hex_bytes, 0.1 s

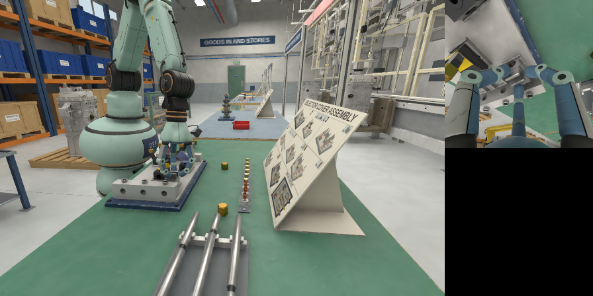R -144 248 569, -7 99 -15, 38 -11 -92, 28, tips 0 -23 146, 17 9 145, -21 12 146. Base. Camera 1120, 0 29 96, 100 2 0

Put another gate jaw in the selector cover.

7F7810787800800800C6E80080080081080E808800800800800800800
